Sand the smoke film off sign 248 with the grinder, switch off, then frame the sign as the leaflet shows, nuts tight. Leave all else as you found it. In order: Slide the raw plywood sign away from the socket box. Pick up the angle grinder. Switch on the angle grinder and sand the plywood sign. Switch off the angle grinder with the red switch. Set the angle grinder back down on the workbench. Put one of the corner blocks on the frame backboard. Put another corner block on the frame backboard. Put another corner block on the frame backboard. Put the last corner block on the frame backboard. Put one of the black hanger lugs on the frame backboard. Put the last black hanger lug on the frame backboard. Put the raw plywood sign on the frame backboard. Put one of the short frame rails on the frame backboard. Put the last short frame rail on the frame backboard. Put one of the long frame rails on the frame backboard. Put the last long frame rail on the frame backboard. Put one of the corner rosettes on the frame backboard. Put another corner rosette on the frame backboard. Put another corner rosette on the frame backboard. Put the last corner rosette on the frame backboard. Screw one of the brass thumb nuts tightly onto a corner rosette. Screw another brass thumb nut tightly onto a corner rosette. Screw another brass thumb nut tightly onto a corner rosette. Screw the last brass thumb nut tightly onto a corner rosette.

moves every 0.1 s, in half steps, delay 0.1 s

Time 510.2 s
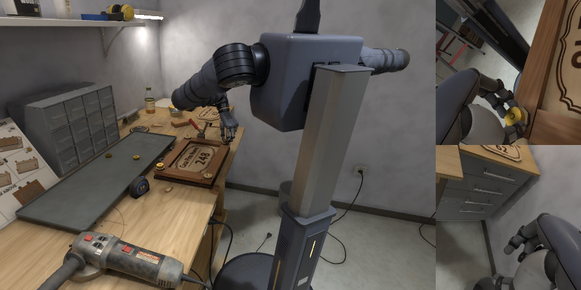C526 R618607586500600500440500580017t515524625i515569626m506544574r491540566l479539560e686527516 L515630528500600500457500590016t522468623i524435625m504439624r490458556l478458551e469568487

hold
Lt491474489
Lt494480493i497513496m501506497
Lt497493498i499505499m500502499
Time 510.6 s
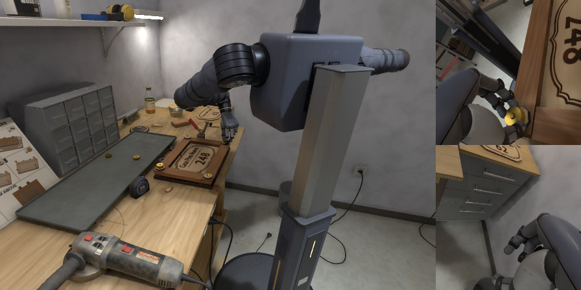C526 R618607586500600500440500580017t515524625i515569626m506544574r491540566l479539560e686527516 L515630528501600500463500593016t522468623i525435625m505439624r490457556l478458551e470567488

L495498496499494502500t500501500i500499500m500499500
L495498496499466502500t500502500i501498500m500498500
L495500496502438501500t500503500i500497500m500497500e462510463
L497500497502426501500t501503500i500496500m500496500
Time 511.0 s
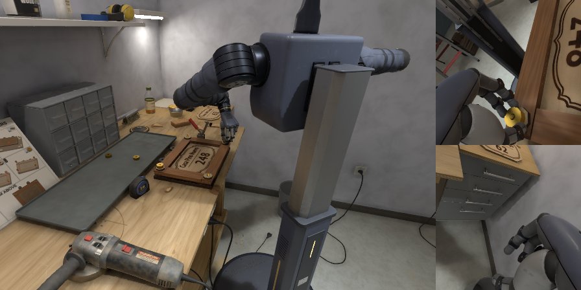C526 R618607586500600500440500580017t515524625i515569626m506544574r491540566l479539560e686527516 L515630528500600499453501588020t521471624i525434625m504438624r490457556l478458551e468568486

L499500497500424500500t497508500i499494500m501490500r500502504l501502502
L500500500500422500500t495508501m502490501r500501504l500501503
L500500500500428500500t495506501m502493501r500502507l501502506
L500500500501456498500t496502501m501498501
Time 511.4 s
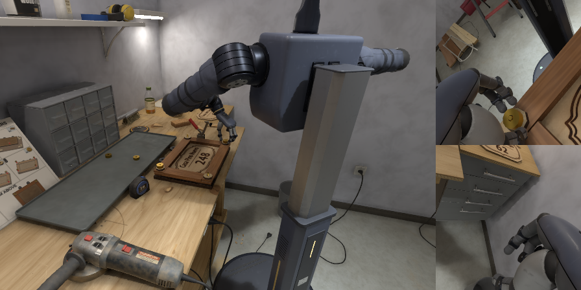C526 R618607586500600500440500580017t515524625i515569626m506544574r491540566l479539560e686527516 L515630527499600499413500549035t519478624i524428625m505428624r490459559l478460553e459572475

Lt498500500i500499500r500500504l500500503
Lr500500502l500500502
Lr500500502l500500502
Lt499495500i500505500m500504500r500501502
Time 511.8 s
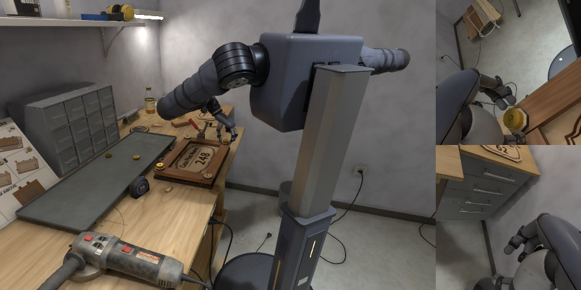C526 R618607586500600500440500580017t515524625i515569626m506544574r491540566l479539560e686527516 L515630527500600500405500531038t516480625i524426625m506426625r490459564l478460558e457573470

Lt499488500i500512500m500512500
L500498500t500488500i500512500m500512500
Lt500489500i500511500m500512500
Lt501492498i499503499m500503498
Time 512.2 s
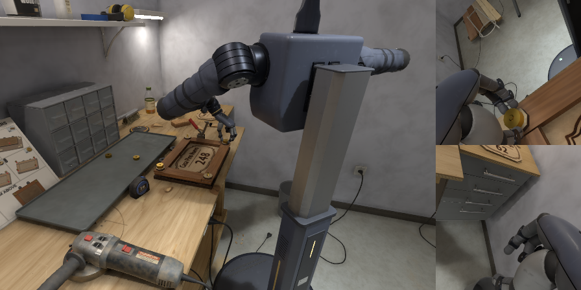C526 R618607586500600500440500580017t515524625i515569626m506544574r491540566l479539560e686527516 L515630527500600500405500532021t515472625i524436626m506435626r490460566l478461559e457573470

Lt502480492i498508496m500508495r500500498l500500498
Lt503469486i497513494m499513492r500500497l501500497
Lt503473489i498512495m499512494
Lt502480493i498509497m499509496r500500497l501499498
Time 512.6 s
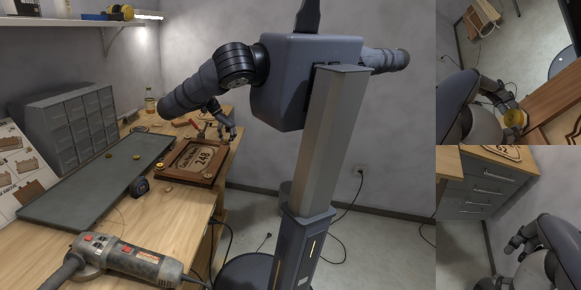C526 R618607586500600500440500580017t515524625i515569626m506544574r491540566l479539560e686527516 L515630527500600500405500532018t515469624i524437625m506436625r490460564l479461557e457573470

Lm500509496r500500497l501500498
Lt501481493l500500498
L502498501500504500500r500500497l500500498
L502498501500532500500l500500498
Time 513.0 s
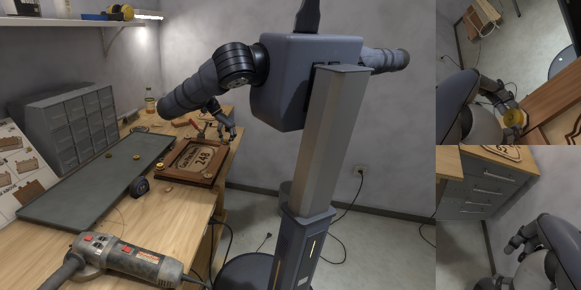C526 R618607586500600500440500580017t515524625i515569626m506544574r491540566l479539560e686527516 L515630527500600500405500532019t515470624i524436625m506436625r490460561l479460555e457573470

L502498501500560500500t501479492i498510497m500510496r500499497l500499498e528482552
L502498501500574500500l500499498
L500498500500576500500t498476491i499512496m500510496
L501498498500576500500t495473489i499515495m500510495r499499499l500499499
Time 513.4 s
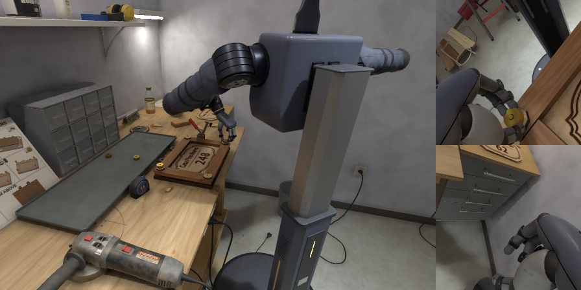C526 R618607586500600500440500580017t515524625i515569626m506544574r491540566l479539560e686527516 L515630528500600500424500565018t520469624i523435625m506437624r491460558l479459552e462570479

L499498497499572502500t492472488i498516494m500510495l500499499
L498498499499544502500t490472488r499499499
L498498499499516502500r500498499
L497498497t493474489i498517494
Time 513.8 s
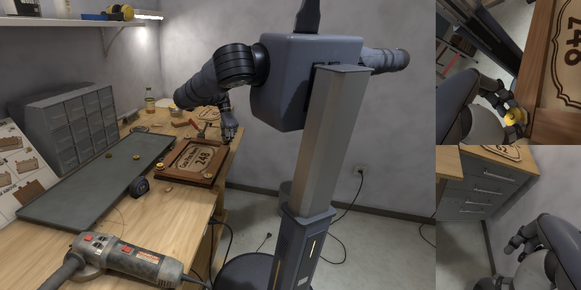C526 R618607586500600500440500580017t515524625i515569626m506544574r491540566l479539560e686527516 L515630528500600500462500592017t520468623i524434625m505438624r490459557l478458551e470568487

hold
L497498497500500500500t497480493i498513496m501507497
Lt498493498i498504499m500503499
Lt500501500i499499500m500499500r500501500
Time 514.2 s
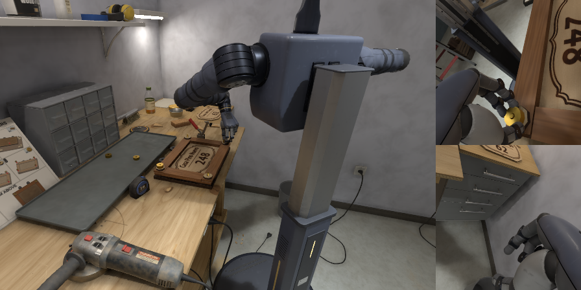C526 R618607586500600500440500580017t515524625i515569626m506544574r491540566l479539560e686527516 L515630528500600500463500593017t519468623i525435625m505438624r490457556l478458551e470567488

Lt500502500i499497500m500498500
Lt500503500i500496500m500496500
Lt500503500i500496500m500496500
Lt498509500i500495500m501491500r500500503l500502504
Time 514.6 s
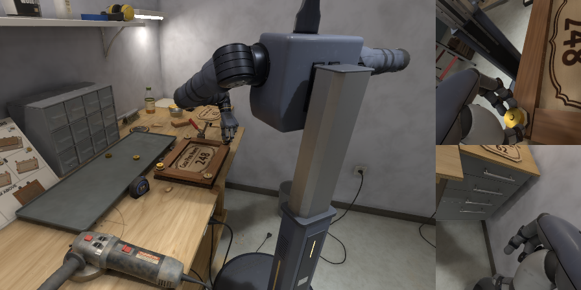C526 R618607586500600500440500580017t515524625i515569626m506544574r491540566l479539560e686527516 L515630528500600500463500593024t519472624i524431625m504435624r490458556l478458551e470567488

Lt497508501m502491501r500501503l500501503
Lt496506501m502494501r500501507l501502506
Li500499500l500500503
Ll500500503
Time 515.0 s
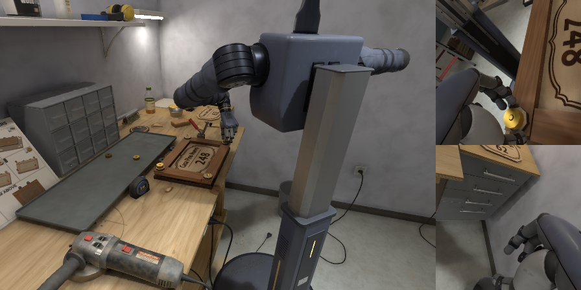C526 R618607586500600500440500580017t515524625i515569626m506544574r491540566l479539560e686527516 L515630528500600500463500593038t516480625i524427625m506426625r490459561l478460556e470567487

Lr500500502l500500502
Lr500500502
Lr500500502
Ll501500501
Lt500499500i500501500m500501500
Ll500501501
L500498500m500501500
L500488500
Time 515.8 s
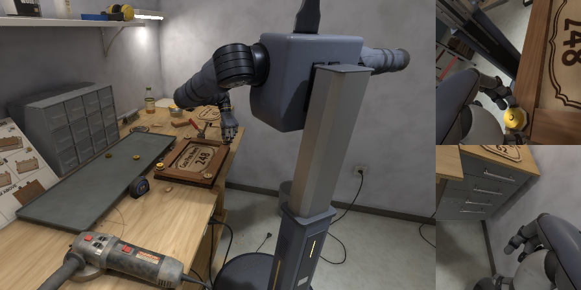C526 R618607586500600500440500580017t515524625i515569626m506544574r491540566l479539560e686527516 L515630528500600500463500593038t515480625i524427625m506426625r490459566l479461559e470567488

L500476500
L498458499e485472507
L496448499500498500500e476456508
L479466495500486500500e467470493
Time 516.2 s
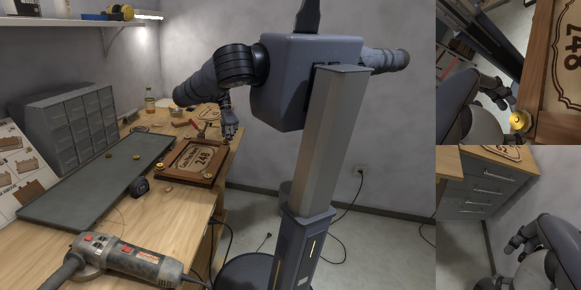C526 R618607586500600500440500580017t515524625i515569626m506544574r491540566l479539560e686527516 L515623528500600500463500593037t515479625i524427625m506427625r490459566l478461560e466562489

L460492488500474500500
L452502485500468500500
L450504487500468500500
L448500486500466500500
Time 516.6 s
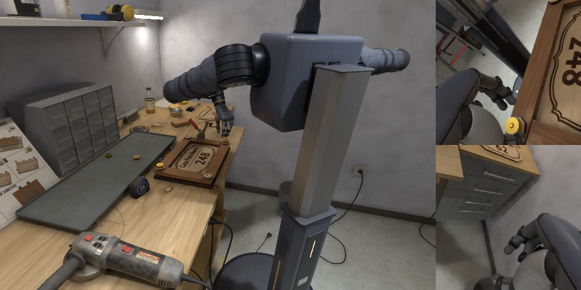C526 R618607586500600500440500580017t515524625i515569626m506544574r491540566l479539560e686527516 L508621526499600500448500585037t515479625i524427625m506427625r490459566l478461560e459561483

L448498486500464500500
L446496485500464500500
L446496485500466500500
L444496485500464500500
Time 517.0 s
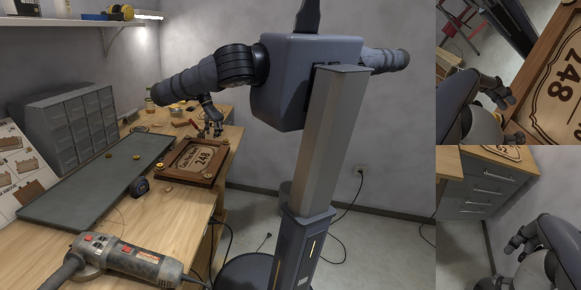C526 R618607586500600500440500580017t515524625i515569626m506544574r491540566l479539560e686527516 L496620523499600500427500568037t515479625i524427625m506427625r490459566l478461560e450561472

L444496485501464498500
L446496485500464500500
L446498485500464500500
L446498485500464500500
